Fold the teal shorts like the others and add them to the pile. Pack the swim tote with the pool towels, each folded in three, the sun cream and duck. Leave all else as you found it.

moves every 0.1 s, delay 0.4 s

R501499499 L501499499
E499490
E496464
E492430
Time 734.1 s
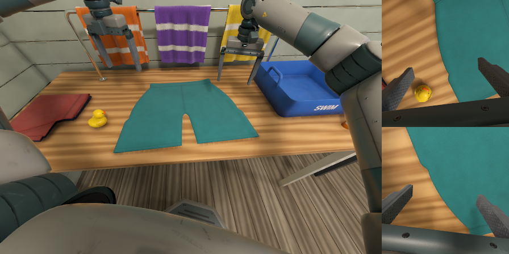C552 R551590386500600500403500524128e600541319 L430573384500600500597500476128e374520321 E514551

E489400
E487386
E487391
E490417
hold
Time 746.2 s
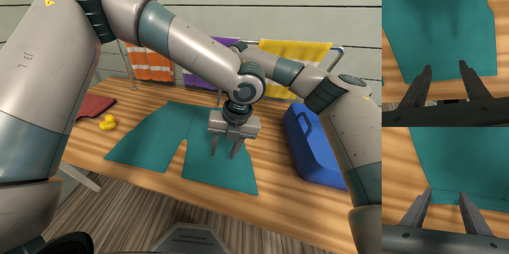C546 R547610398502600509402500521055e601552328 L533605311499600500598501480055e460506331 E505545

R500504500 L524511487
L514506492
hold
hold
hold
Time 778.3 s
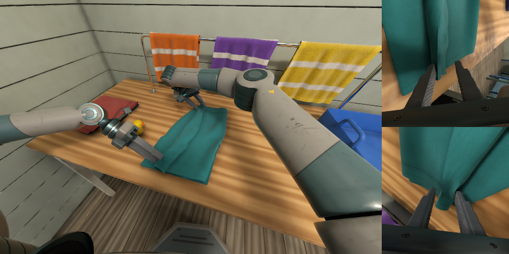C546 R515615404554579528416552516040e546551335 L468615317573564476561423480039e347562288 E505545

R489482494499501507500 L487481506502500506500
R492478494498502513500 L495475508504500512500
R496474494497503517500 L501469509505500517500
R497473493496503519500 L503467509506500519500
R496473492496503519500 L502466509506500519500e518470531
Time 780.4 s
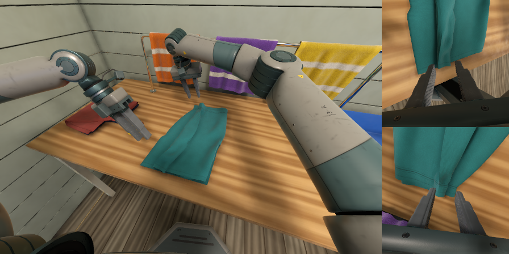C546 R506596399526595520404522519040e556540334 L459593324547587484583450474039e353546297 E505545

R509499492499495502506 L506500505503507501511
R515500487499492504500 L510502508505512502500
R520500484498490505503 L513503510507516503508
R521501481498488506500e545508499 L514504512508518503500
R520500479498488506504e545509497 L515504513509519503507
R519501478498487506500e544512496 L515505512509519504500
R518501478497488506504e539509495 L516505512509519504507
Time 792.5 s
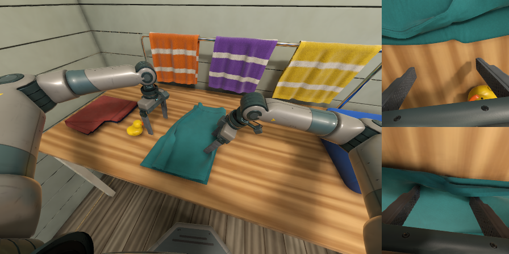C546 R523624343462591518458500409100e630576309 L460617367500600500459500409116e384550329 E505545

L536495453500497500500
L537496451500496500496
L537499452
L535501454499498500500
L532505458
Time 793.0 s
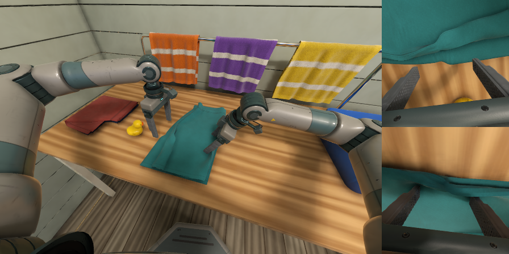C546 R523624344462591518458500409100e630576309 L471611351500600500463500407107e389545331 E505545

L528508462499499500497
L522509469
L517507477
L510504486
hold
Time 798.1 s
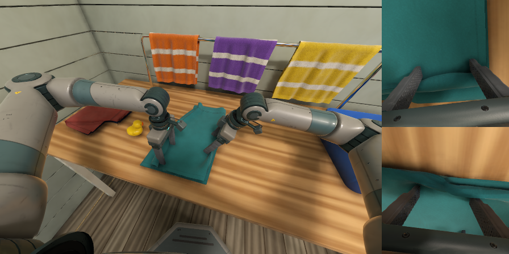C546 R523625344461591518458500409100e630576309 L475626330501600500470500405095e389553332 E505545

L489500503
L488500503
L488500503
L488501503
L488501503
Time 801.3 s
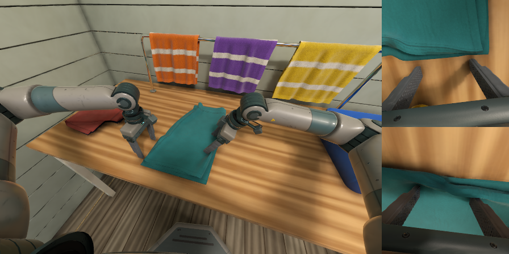C546 R523624343462591518457499410100e630576309 L451626338501600499470500405095e368554317 E505545

R511477499492520500500 L504476508500499499497
R511486502492521500500 L505485511500499499497
R511489504492521501500 L505490513
R512490506492521501500 L507490515
R512491507492520501500 L508491517500500499500
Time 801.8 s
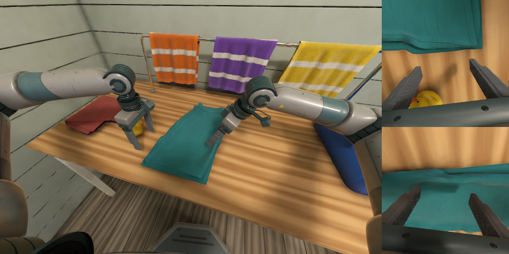C546 R527612343467593516438491422097e630567311 L452611340501600500470500405092e369547317 E505545

R512491510493520501497 L510491519500500499500
R512492512493520501500 L510492521500500499497e513495510
R512492513493521501500 L510493522500499499500e513495510
R513493514493521501500 L511493523
R513494515493521501500 L512494524
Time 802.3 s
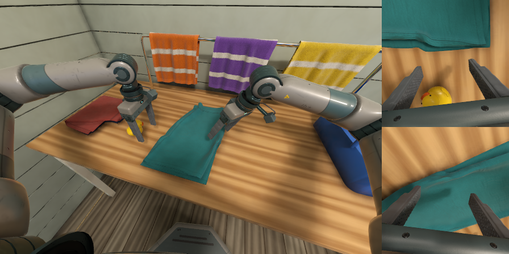C546 R532608346470594514417482447094e631564311 L454607347502600499471500404092e373546320 E505545

R512495516493521501496 L513495525500500499500
R512496517493521501500 L513495525
R511496518493521501500 L513496526
R511496518493521501500e495493504 L513496525501499499500
R511496518493521501500 L514496525501499499497
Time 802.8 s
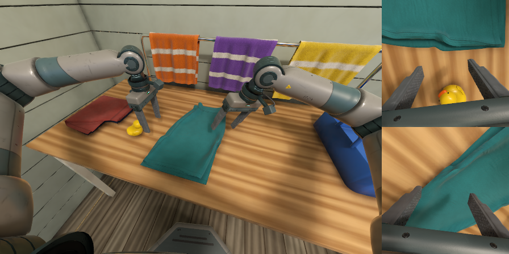C546 R538605352473595513406477477090e631562310 L459605357503600498472500404089e379544325 E505545

R510496518493520501500 L513496525
R509497518493520501496 L514497525500500499500
R508498517493521501500 L513498524500500499500
R508498516493521501497 L514499523
R507499515493521501500 L513499521501499499500
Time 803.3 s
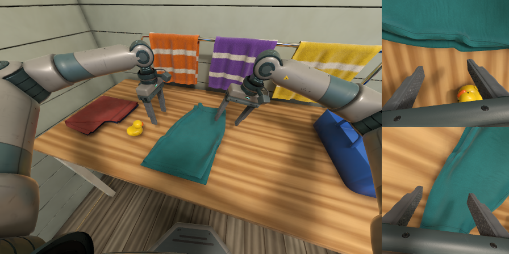C546 R542604360475596510404474510090e630560311 L465603368505600498472500404086e387544330 E505545

R506499515493521501500 L513499520501499499497e519499509
R505499515494521500500 L514499519501500498500e519500509
R504499515495521500500 L514499518e520499509
R503499515496521500497 L515498518500500498500
R503500515496522500500 L516499517
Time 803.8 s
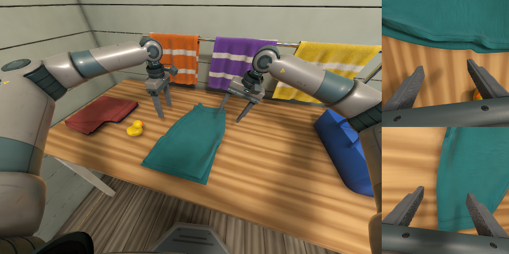C546 R545604367476597507412476541085e627559313 L470603378506600498473500404083e395544334 E505545

R502500515496522500500 L517500517
R502500515496522500500 L518500516500500499497
R501500515496521500500 L519500516
R501501515496521501500 L520501515
R500501515496521501497 L521501515501500499500
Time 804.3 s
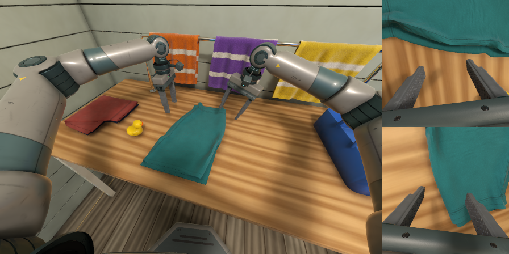C546 R547603374479597507430480569082e624558316 L477603386508600497473500404083e403544338 E505545

R500502515496522500500 L522502515
R499502516496522500500 L522501515500500498500
R498502516496522500500 L523502514500500498497
R498502516496522500500 L523502514
R498502515496522500500 L524503513
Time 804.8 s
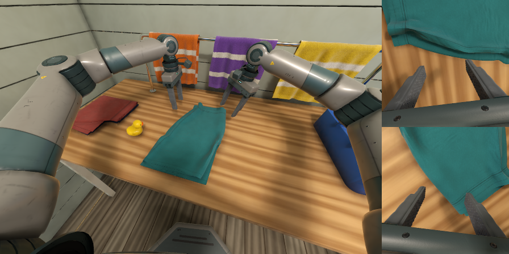C546 R547604381480598507456485588079e620557318 L485603394509600497473500404080e413545341 E505545

R496502515496521500497 L525503513
R496503516496521501500 L525503513500500499500e536502505
R495504516496521501500 L525504513e537501504
R495504516496522500500 L525504513500500498500
R495504515496520500500 L524504511
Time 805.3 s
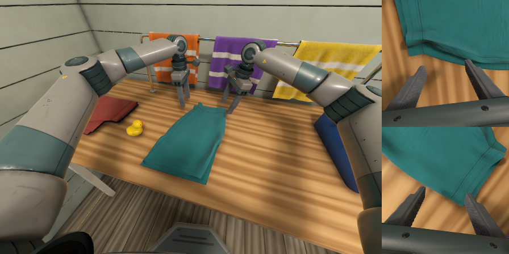C546 R546606388482598506487492599076e614556322 L496605400511599497473500404077e426546344 E505545

R495504513497518500500 L522504510
R496503511497515500500 L518503507
R496503508498511500500 L514502505
R498501504499507500500
hold
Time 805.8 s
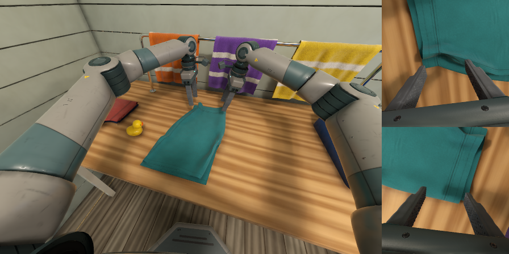C546 R544608395483598505517498598076e607556325 L506607406513599496473500404077e440547345 E505545

L500499499
hold
hold
R500500498 L504501496500500497497
R500502497500500500497 L509504493499500494496
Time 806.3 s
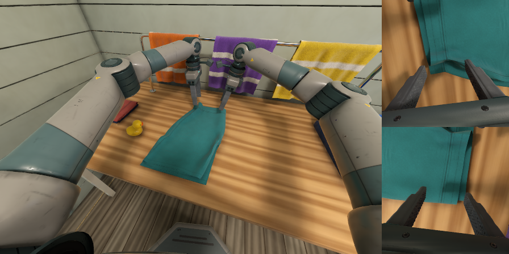C546 R544609397483599504528500596076e604556326 L510608407513599496473500404077e445547345 E505545

R500505495 L515508489497500491500
R500509493 L519511487496500488500
R500512493 L519514487496500487500
R500515494 L517516489497500487500
R500517496 L513518492498500491500
R499519497 L509520494499500495500
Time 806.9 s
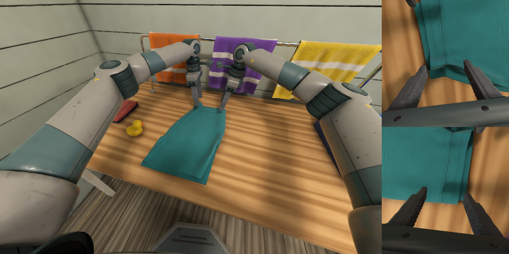C546 R544610397483598505528500596073e606558326 L514610405520598495473500404073e443551346 E505545

R499521498 L506520496
R499521498 L504519497e506512500
R500519499 L502516498e506509500
R500514499 L501512498e505506500
R500509499501500500497e500502500 L500507498
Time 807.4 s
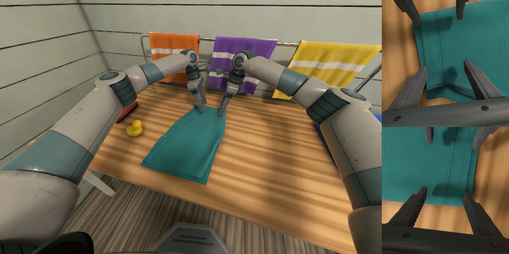C546 R544617395483598505528500596073e607562325 L520617402533594491473500404073e439560346 E505545

R499504498500500500496e498500501
R499500499e498501500
R499499499500500500503e496501502 L499498499500500500497
L499499499500500500496
hold
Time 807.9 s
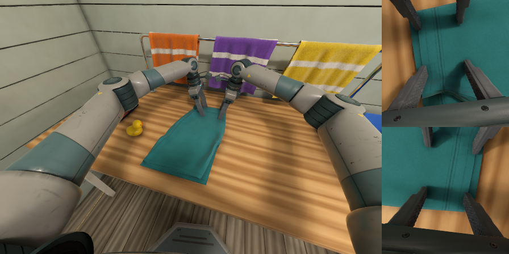C546 R544624395483598505528500596069e608564325 L521623401533594491473500404073e439562346 E505545

L500499499500500500503
hold
hold
hold
L497499499500500501500
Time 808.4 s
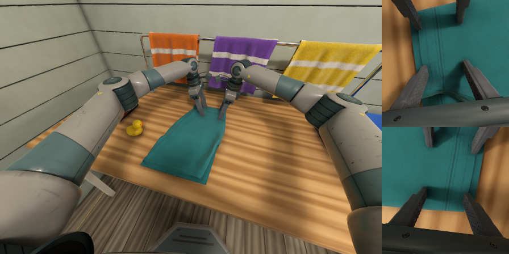C546 R544624395483598505528500596072e608564325 L521623402533594491473500404070e439562346 E505545

L494499500501500503500
L491500501502500505500
L488500502502500507500
L486500502502500508500
L485500503502500509500
L484500503502500509500
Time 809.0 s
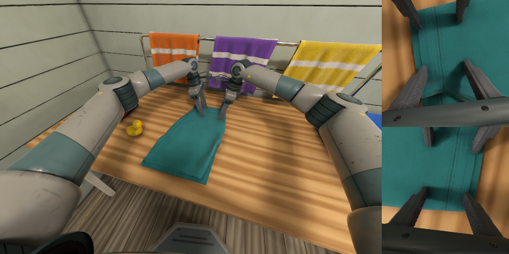C546 R544624395483598505528500596072e608564325 L520624402531595491473500404072e440561346 E505545

L484500503502500508500
L484500503502500508500
L485500503502500507500
L488500502502500506500
L490500501502500505500
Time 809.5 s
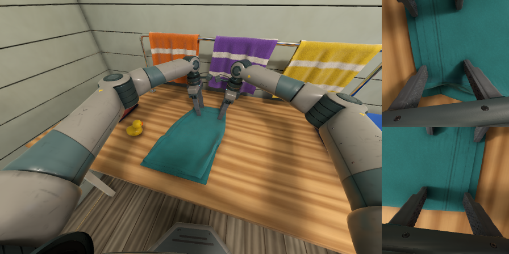C546 R544624395483598505528500596072e608564325 L514624403520598494472500404072e441558346 E505545

L494500500
hold
hold
hold
hold
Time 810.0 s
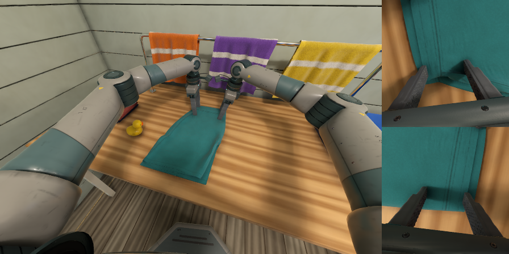C546 R544624395483598505528500596072e608564325 L509624405511599497472500404072e442556346 E505545

R499501499 L499501499
R499502499 L499502499
L500503499
R499502499 L500503499
R499502499 L500503499
R499503499
R499503499 L500503499
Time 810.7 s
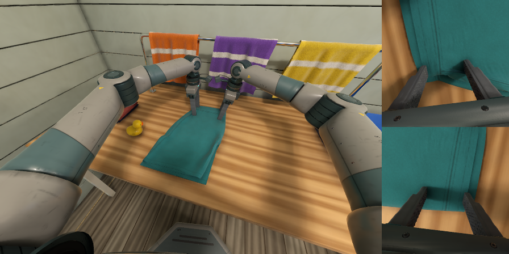C546 R544625395483598505528500596072e608564325 L509625405510599497472500404072e442557346 E505545

R499503499499499500490 L500504499499500500490
R499503499499499500490 L500504499499500500490
R499504499499500500497
L499503498499500500497
hold
hold
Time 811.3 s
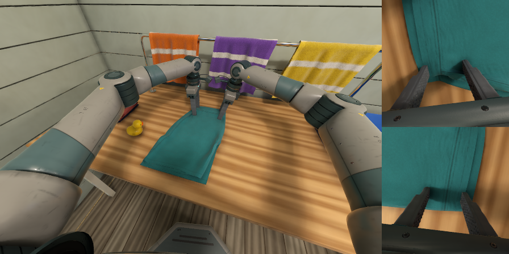C546 R544625396484599505527499596062e607565325 L509625406510599498473500404062e442557346 E505545

R499503499499500501490 L499504498499500500490
hold
R499503498499500500497 L499504498499500500497
R499504498 L499503498
R499504498499499500490 L499503497499500500490
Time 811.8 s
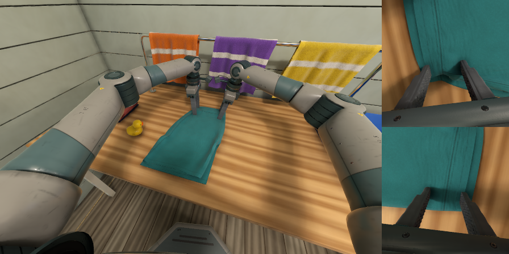C546 R544625396484598506528499596050e607564325 L509625406511599498473501404050e442557346 E505545

hold
R499503498499500500497 L499504498499500501497
hold
R499504498499500500490 L499504498499500501490
hold
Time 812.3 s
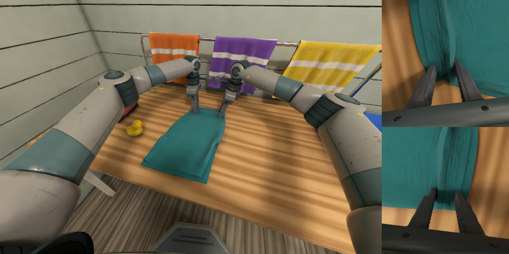C546 R544625396483598505527499596038e607565325 L509625405511599498473501404038e442557346 E505545

R500504498499500500497 L499503498500500500497
L499504498
R500504498500500500490 L499504498499500500490
L499504498499500500490
R500504498500500500497 L499504499499500500496
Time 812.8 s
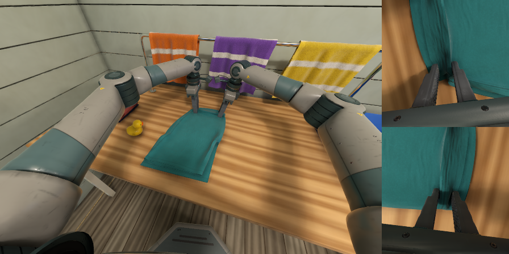C546 R543625396483598505528500596024e607564326 L509625405510599497473500404024e442557346 E505545

R500504498499500500500
R500504498499500500493 L499504499500500500492
R500504499499500500493 L499504498500500501492
R501504499 L499504499500500501495
L499504499499500501495
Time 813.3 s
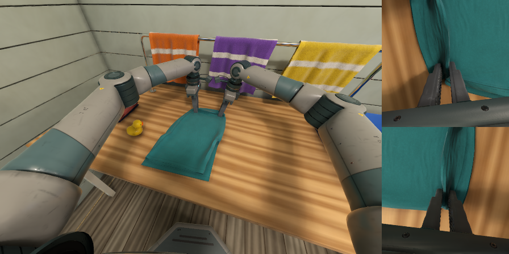C546 R543625396483598506528499596013e607565325 L509625405511599497473500404015e442557346 E505545

hold
hold
hold
hold
R501505499
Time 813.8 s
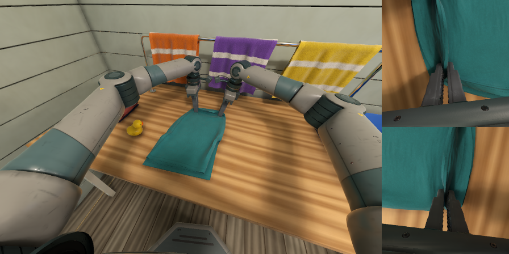C546 R543625396483598505528499596008e607565326 L509625405510599497473500404008e443557346 E505545

hold
hold
R501504498
hold
hold
hold
R501505499
L498503499
R501504499
L499504499
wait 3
R501505498
hold
hold
R501504499
hold
hold
R501505499
hold
